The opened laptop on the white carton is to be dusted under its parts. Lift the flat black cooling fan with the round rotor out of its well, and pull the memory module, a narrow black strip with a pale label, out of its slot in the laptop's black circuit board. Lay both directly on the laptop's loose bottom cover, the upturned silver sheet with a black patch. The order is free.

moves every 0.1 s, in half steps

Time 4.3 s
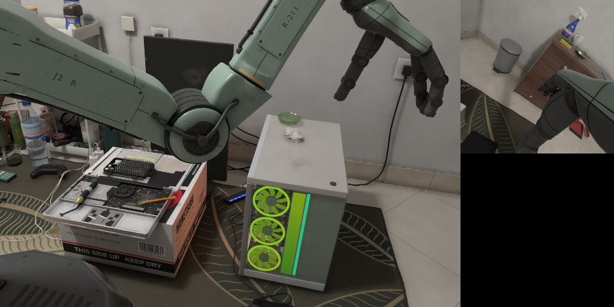C529 R571555403500600500598500480115t519487648i527625649m505626650r484626645e490566386

R500502500
Rm500498500
Ri497500500m500477498r500488501
Ri495500500m501448482r500451492
Ri493500499m502437455r502431465
Rm502456451r503443438
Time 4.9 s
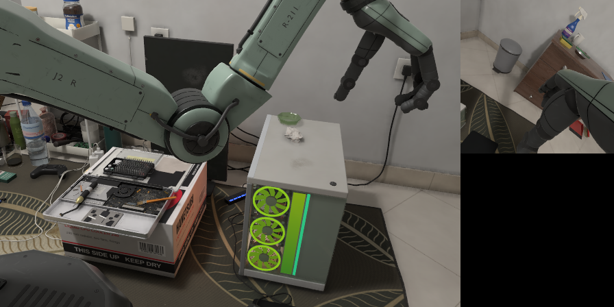C529 R571555403500600500598500480091t519487648i522623649m506570628r483573634e490566386

Rm502482467r504475447
Rm501496487
Rm500498492r500500492
Ri500501500m500500494
R491508505500498500500t500503501i500497500
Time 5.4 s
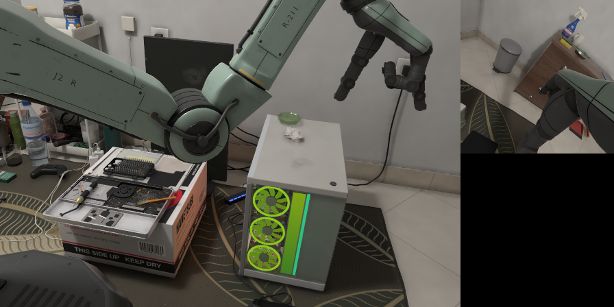C529 R571555403500600500598500480081t520487647i520621650m508552591r487548580e490566386

R477520513500492500500t500507501i500493500
R458534523500486500500t500510501i500491500
R441548531500480500500t500510500i500491500
R430558538500476500500t500510500i500490500
R424560541502472500500t500510500i500490500
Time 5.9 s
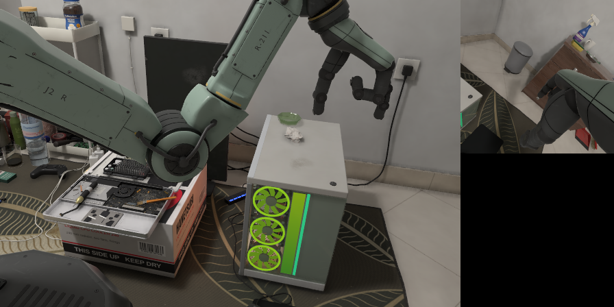C529 R558565410501600500600499494060t520501649i520607650m508553590r487548580e480578386

R420562541502468500500t500511500i500495500
R420562541500468502500t500510500i500495500
R420564543500466502500t500506500i500492500m500500499r500500499
R420564543502464502500t501522498i502474497m500500497r500500497
R422562541502464502500t499500500i500501500m500500501r499500500
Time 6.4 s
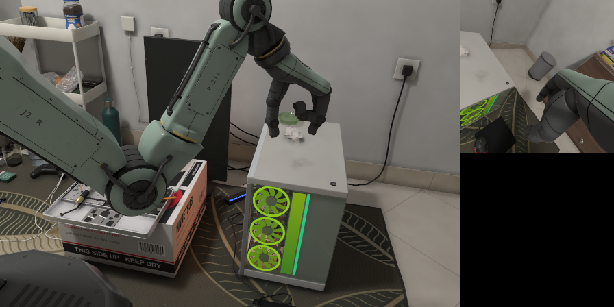C529 R536582421501600501597498525034t520518649i520590650m508553588r487548579e462594384

R422562543502464500500t499496500m500500501r500500501
R422564543502464500500
R420562541500462502500
R422562541500462502500
R424562541502462500500
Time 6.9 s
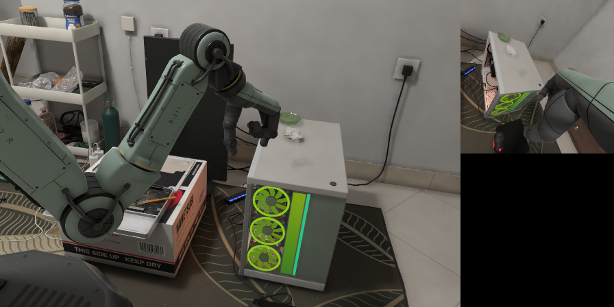C529 R514598433501600501582498557043t519514649i520599650m508553589r487548580e443605378

R424560541502462500500
R424560541502462502500
R424560541502462502500
R426560541502462500500
R424560541502462500500
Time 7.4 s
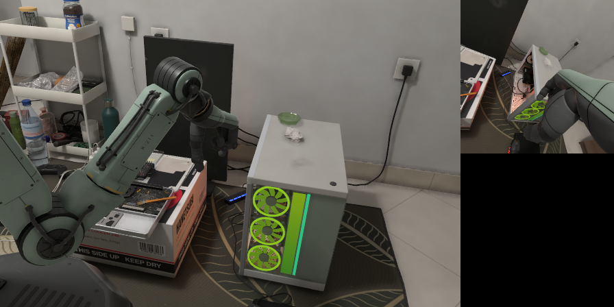C529 R493614444501600503556497583043t519514649i520599650m508553589r487548580e428611371

R424562541502462500500
R422564541502462502500
R422562543502464502500
R422562543502464500500
R422562543502464500500
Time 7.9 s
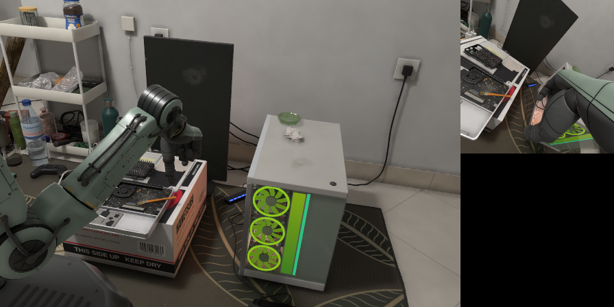C529 R472630455500600503524497597043t519514649i520599650m508553589r487548580e418613366

R422564543504464500500
R422564543502466502500
R422564541502468502500
R424564541502468500500
R424566543502470500500
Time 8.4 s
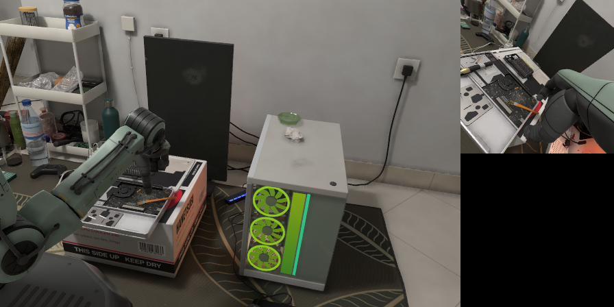C529 R450647467499600504492496600043t519514649i520599650m508553589r487548580e414613364

R424566543502472500500
R426564541502478502500
R432562538502484502500
R445552532502490500500
R461536525
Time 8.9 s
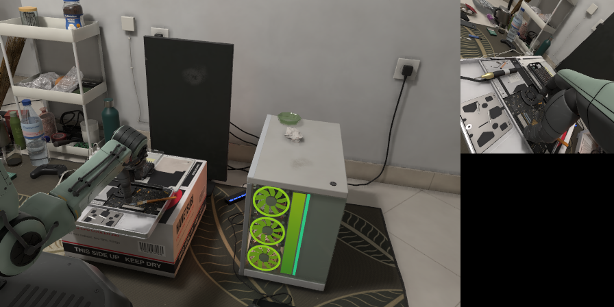C529 R431664477499600504473496596043t519514649i520599650m508553589r487548580e413613367

R480522514
R493510505
hold
hold
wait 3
R502504502
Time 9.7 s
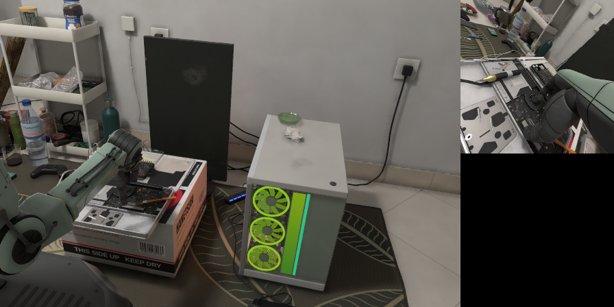C529 R428666479499600505473495596043t519514649i520599650m508553589r487548580e413613367

hold
R500502500
hold
hold
R500504500
R500508500
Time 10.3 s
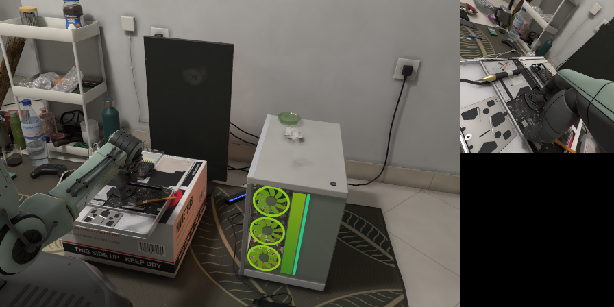C529 R428667479499600505473495596043t519514649i520599650m508553589r487548580e413613367

R502510498
R502512498
R502514498500502500500
R500512496
R500512496
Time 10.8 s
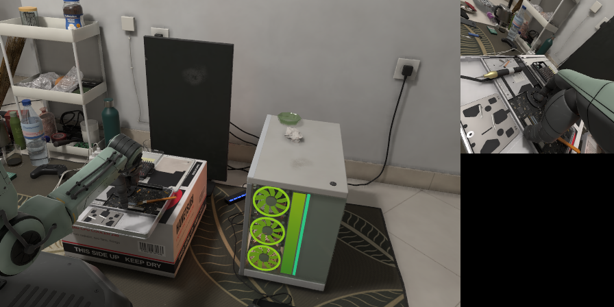C529 R429669478499600505474495596043t519514649i520599650m508553589r487548580e413613367

R502512498
R502512500
R500512500
R500512500
R500512500
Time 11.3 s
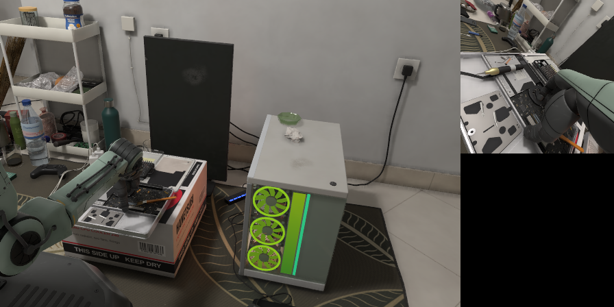C529 R429672478499600505474495596043t519514649i520599650m508553589r487548580e413613367

R500510500
R500512500t501499500
R500502500
Ri499500500
hold
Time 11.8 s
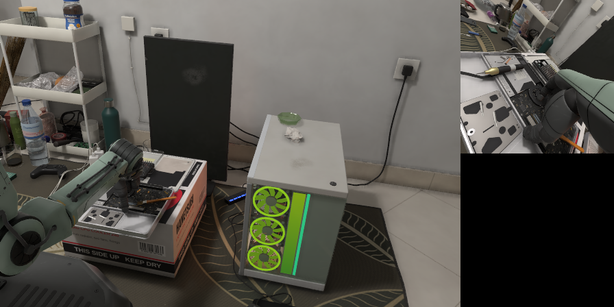C529 R429672478499600505474495596044t520513649i519599650m508553589r487548580e413613367

Ri500499500
Rt500501500
hold
hold
R500506500
R500508500t499501500
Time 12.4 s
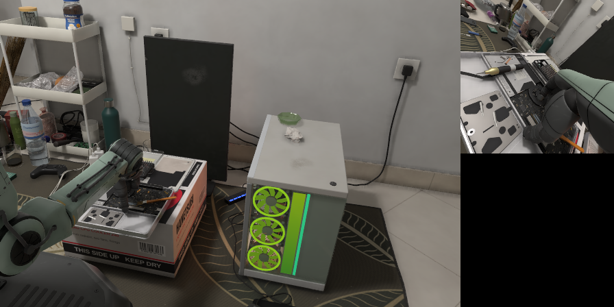C529 R429672478499600505474495596044t520513649i519599650m508553589r487548580e413613367

R500510498
R500512498
hold
hold
hold
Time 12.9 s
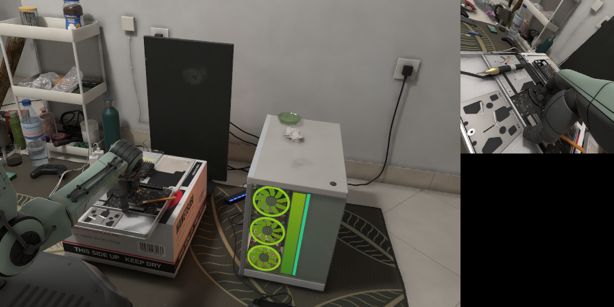C529 R429673478499600505474495596044t519513649i519599650m508553589r487548580e413613366

Rt499502500
Rt500504500
Rt500507500
R502510498t500510500i500499500
R502510496t500505500i500499500
Rt500505500i500499500
R500510498i500499500
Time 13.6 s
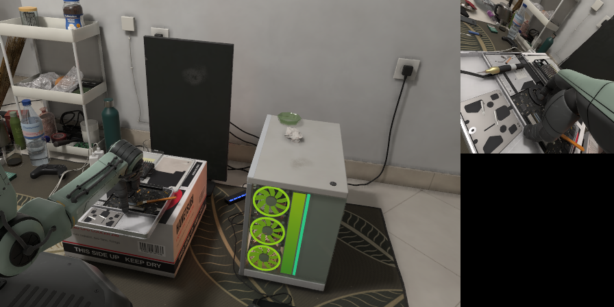C529 R429673478499600505474495596042t520516649i519601650m508553589r487548580e413613366

R500510498
hold
R500510498i501499500
Rt500504500
hold
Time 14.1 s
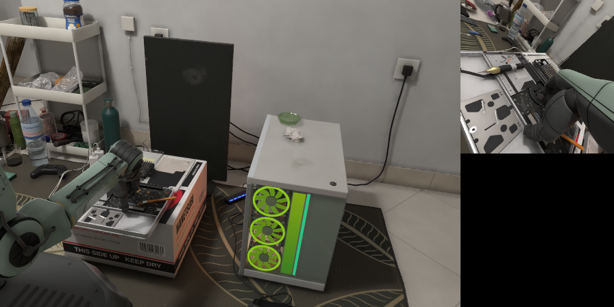C529 R429673477499600505474495596042t520517649i519602650m508553589r487548580e413613366

Rt500503500i500495500
Rt500506499i500492500m500500498r500500498
Rm500500497
R500510498r500500497
Rm500500498
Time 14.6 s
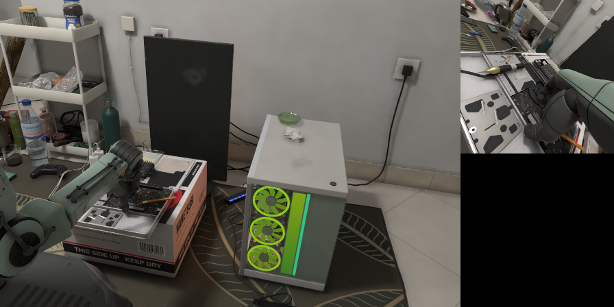C529 R429673477499600505474495596040t520518648i519601650m508553587r487548577e413613366

Rt500506500i501492500
R500510498t500508500i501492500
Rt500509500i501491500m500500499r500501499
R500510498t500510500i501491500
Rt500510499i501490499m500500498r500501499
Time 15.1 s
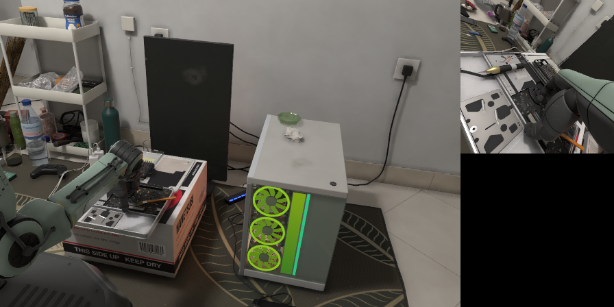C529 R429673477499600505474495596036t520520649i519597650m508553585r487549575e413613366

Rt500511498i501489499r500500499
R500510498504500502500t500512498i501488499r500500499
R502508498506500503500t500513498i501487499m500500499r500500499
R502508498508500503500t501514499i501486499m500500499r500500499
R500508498t500514498m500500499r500500499
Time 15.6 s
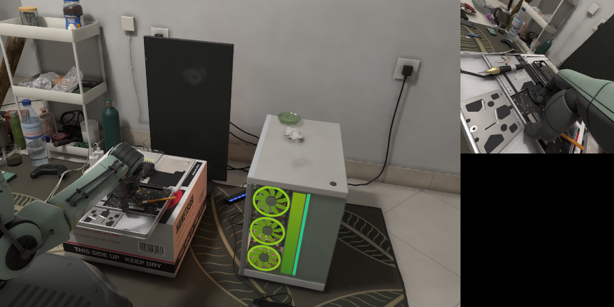C529 R429672477497600509474491596030t520521648i520588649m508553583r487549574e412613364

Rt500513498i501495499
R498510504500500500500t500512498m500500499r500500499
R499510506496500498500t499501500i498506501m500500507r500499506
R499510506494500497500t499500501m500500507
R499510506494500499500t499501501i499504501
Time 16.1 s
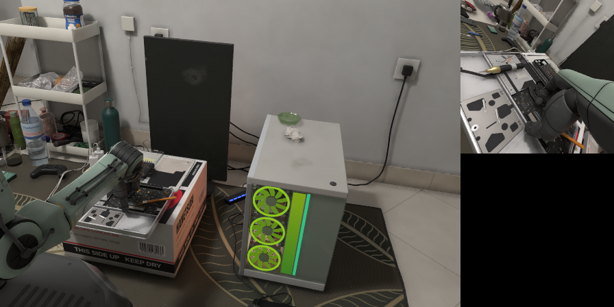C529 R429673477499600505474495596028t520522648i520585649m508552588r487548578e412613365

R498512504496500498500i499504501m500500502
Ri499506501
Rt499503500i499507501
Rt499504500i499508502
Ri499509502
R500510500t499503499i499512501
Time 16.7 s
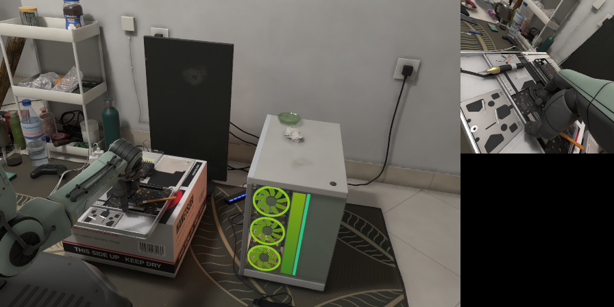C529 R429673477499600504474496597027t520522649i520584650m508552589r487548579e413613366

R500502500t499499499i499517500
R498494502500500502500t499494499i499522500
R497488506502500502500t499489500i499526500
R497486508t500492500i499524499
R498492504502500500500i500499500
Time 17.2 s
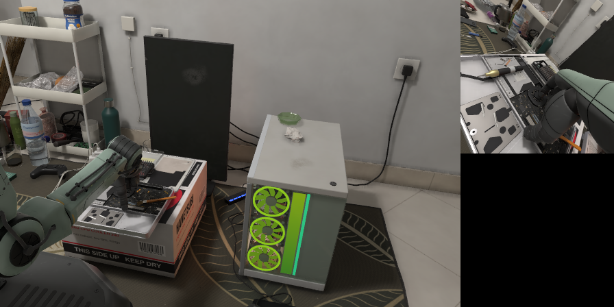C529 R429670478499600505474495597050t519513649i519612649m508552590r487548579e413613366

Ri501490500
hold
Ri500495500
hold
R500506500
R500510500500498500500
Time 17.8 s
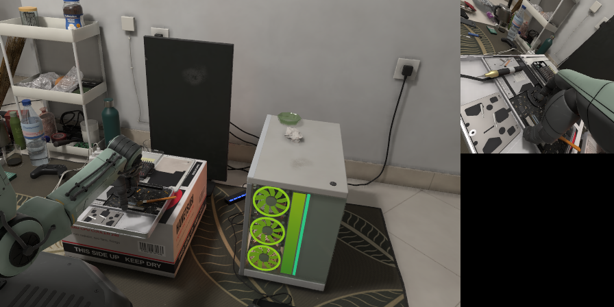C529 R429670478499600505474495596045t519512648i519600650m508552590r487548579e413613366

R500510500
R502508500
R500510500
R500510500
R500510498
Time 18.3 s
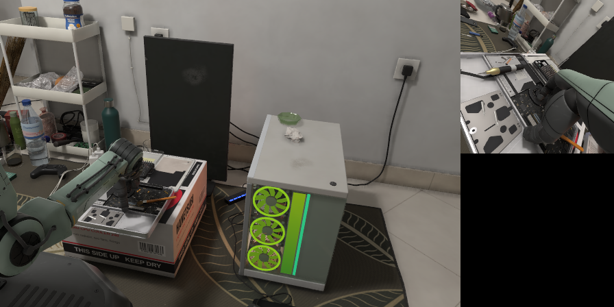C529 R429672478499600505473495596045t519512648i519600650m508552590r487548579e413613366

R500510500
R500510500
R500502500
hold
hold
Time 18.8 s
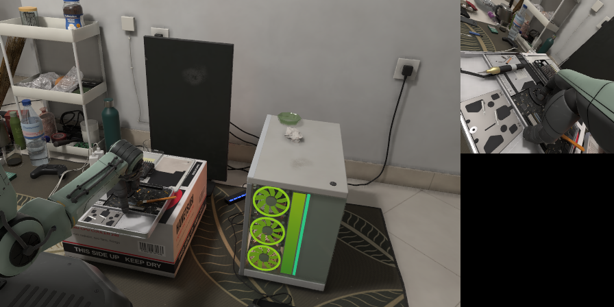C529 R429673477499600505473495596045t519512648i519600650m508552590r487548579e413613366

hold
hold
hold
R500506500t500501500i500498500
R500508500t500505500i500495500
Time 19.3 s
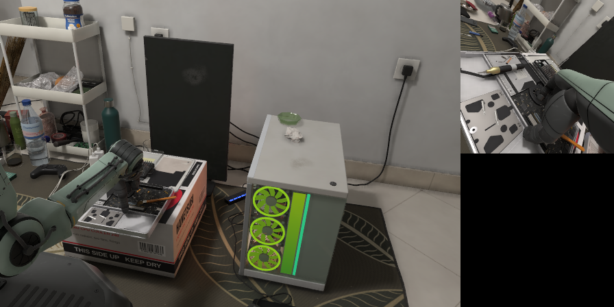C529 R429673478499600505473494596045t519512648i519600650m508552590r487548579e413613366

R500510498t500508500i500495500
R500510498t501500500i500494500
Rt500499500
hold
R500510498i501495500
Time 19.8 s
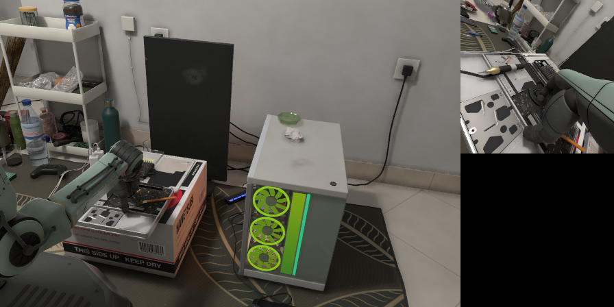C529 R429673478499600506473494596043t520513649i518597650m508552590r487548579e413613366

Ri501495500
Ri501495500
hold
Ri501495500
R500512496
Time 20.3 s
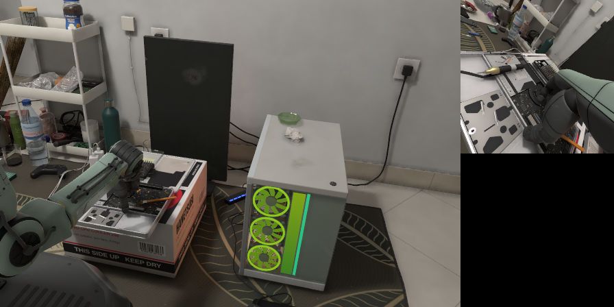C529 R429673478499600506474494596043t520513649i519597650m508552590r487548579e413613366

Rt500501500i501499500
Rt500508500i501493500m500500499r500500499
R501512494m500500497r500500498
Rm500500497r500500498
Rr500500498
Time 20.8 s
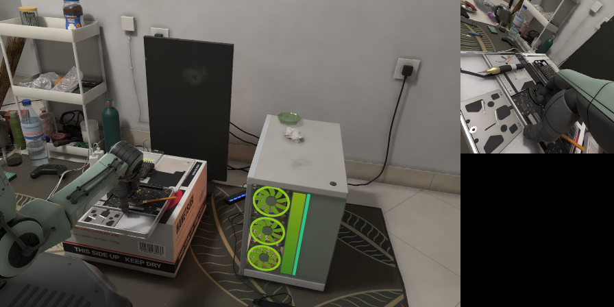C529 R429673477498600506474494596040t520515649i519596650m508552587r487548577e413613366

R500512496m500500499
R499512494i501493500m500500499
Rt500506500i501492500m500500499r500501499
Rm500500499
R502512496
Rt500507499i501491499
Rt500508499i501489499m500500499r500500499
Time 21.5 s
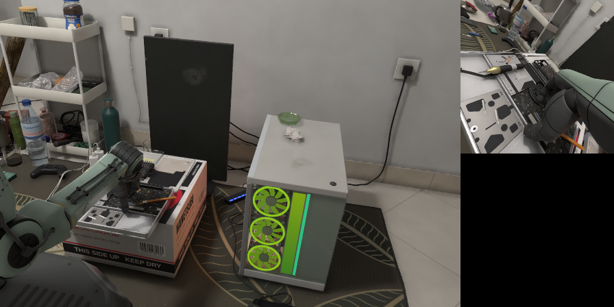C529 R429673477498600506473493596039t520517649i519597650m508552585r487549576e412613365

Rt500508499i501488499
Rt500509499i501487499m500500499
Rt500509499i501486498m500500499r500500499
Rt500509499i501485498m500500499
Rt500509499i501484498m500500499
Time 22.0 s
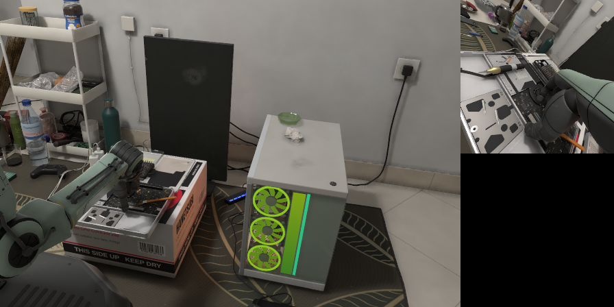C529 R429673477498600506473494596035t520520648i519596650m508552584r487549574e413613366

Rt501511499i502483498m500500499r500500499
Rt501512499i502482498m500500499
Rt501513499m500500499r500500499
Ri502480497m500500499
Rt501514498i502479497m500500499r500500499
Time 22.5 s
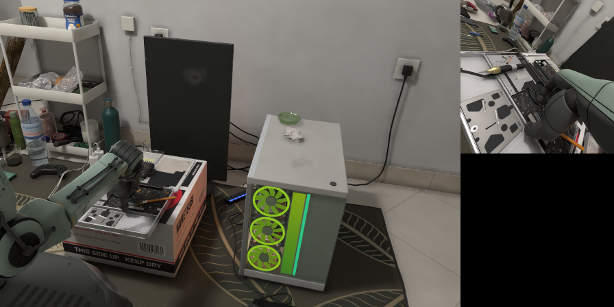C529 R429673477499600506473494596034t520521648i520596650m508552582r487549573e413613366

Rt501515498i502478497m500500499
Rt501516497m500500499r500501499
R501514494t501517497i502477496m500500498
Rt500518497i502476496r500501499
Rt501519497i503475496m500501499
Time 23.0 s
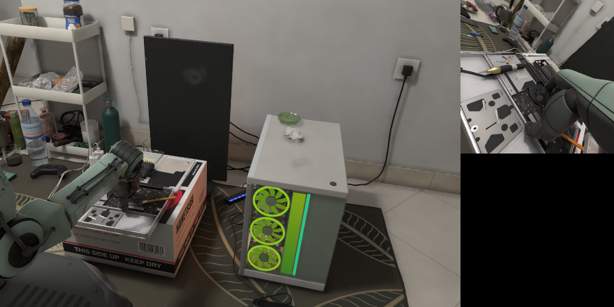C529 R429673477498600506473494596034t520521648i520595650m508553580r487550572e413613366

Rt501520496i503474495m500501499r500500499
Rt501521496i502473495
Rt501522496i502472495m500500499r499500499
Rt501523495i502471494
Rt501524495i502470494m500500499r500500499
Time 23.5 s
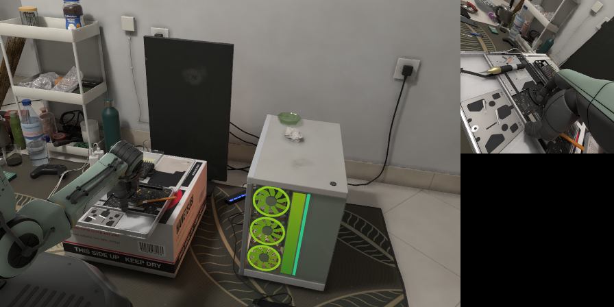C529 R429673477498600506473494596033t520522648i521594650m508553579r486551570e413613366

R502514496500502500500t502525495i503470493r500500499
R504512496504502502500t502526495i503469493m500500499
R503510494506502501500t502526494i503470492r500501499
R504510496508500501500t499497500i498502500m500500502r500500501
Rt497499500m500500509r500499508
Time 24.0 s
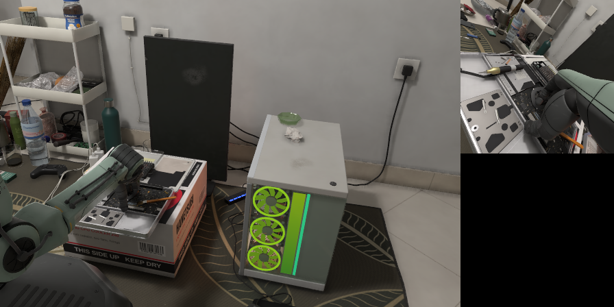C529 R429672476497599511474489596026t522524648i520584649m508553578r486551569e412614363

R500514498498500500500t496499501
R498514500494500499500t496499501i500503501m500500507r500499507
R498514502492500497500i500500501r500499504
R500516502492498497500i500499500m500500502
R500518500492498497500t497499500m500500502
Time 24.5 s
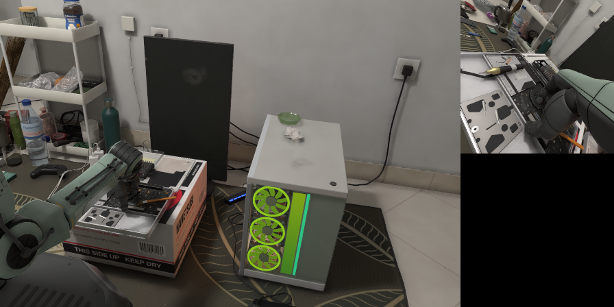C529 R429672477498600506474494596030t520522649i520589650m508553588r486549580e412613365

Rt497500500
Rt497501499
Rt497502499
hold
Rt498503500
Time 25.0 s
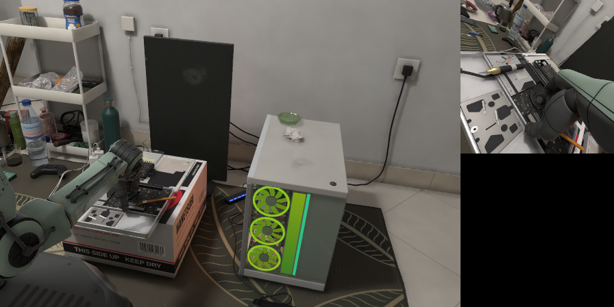C529 R429672477499600505474495596031t519521649i519589650m508553590r486549580e413613366

R502518496
R501518494t498504500
hold
Ri500500501
Rt498503499
Rt498504499i500499501
hold
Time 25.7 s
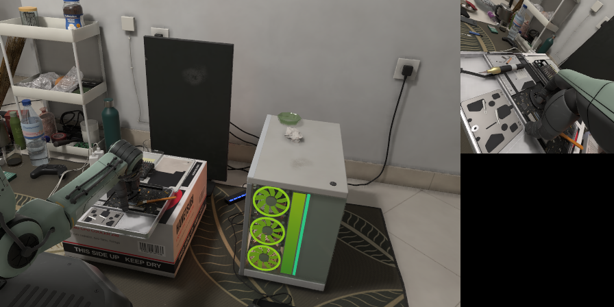C529 R429672477499600506474494596030t519522649i519590650m508553590r486549580e412613365

hold
R500506496494504499500
R500494496494510499500t498500499i500503500
R500484504494520501500t499497500i500504500
R499482510496530500500t501495500i500504499
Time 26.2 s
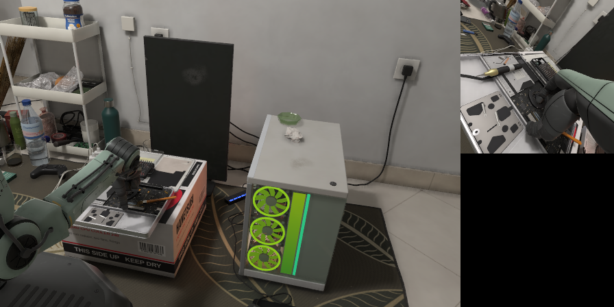C529 R429670477499600503482497598031t517523648i519592651m508553590r486549580e412614365

R496490517498536498500t502496500i500502499
R496498519498536498500t502497500
R497500523498536500500
R497502523498536500500
R497502523500536500500
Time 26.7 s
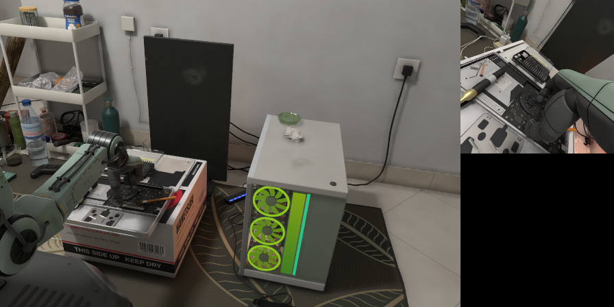C529 R428669482500600501516499599036t519519648i519594650m508553590r486549580e411613366

R497502523500536500500
R497502525498536500500
R495504525498536500500
R497510523500528498500
R496516517500516498500
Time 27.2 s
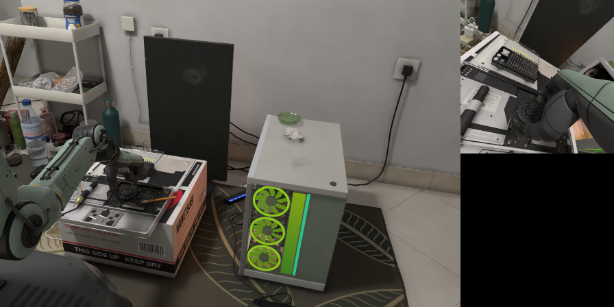C529 R427669488500600500546500589036t519518648i519594650m508553590r486549580e410612373

R497518508500508500500
R500516502
R502514500
R500510500
R500506500i500499500
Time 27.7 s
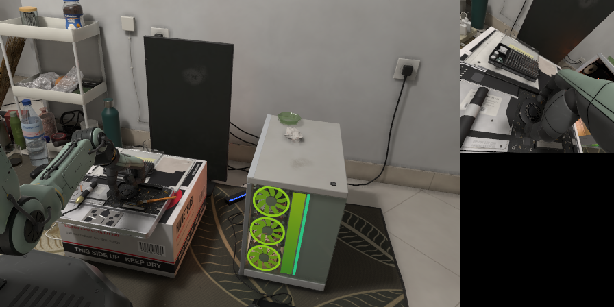C529 R427673489500600500550500587036t519518648i519594650m508553590r486549580e410612375

hold
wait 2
Ri500499501
R498504498
hold
hold
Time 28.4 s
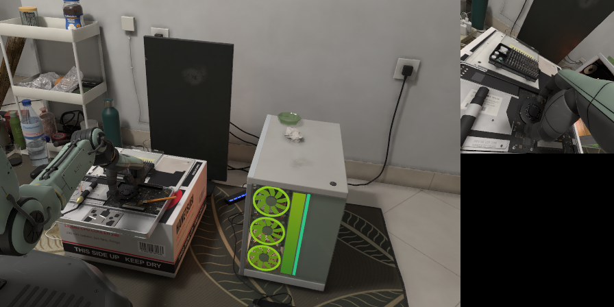C529 R427673489500600500549500587037t520518648i519595651m508553590r486549580e410612375

R500506500
hold
Rt500501500i501498499
Rt500505500
Rt500508501i500499500
Rt500503500i500496500
Rt500504499i500492499m500499497r500500498
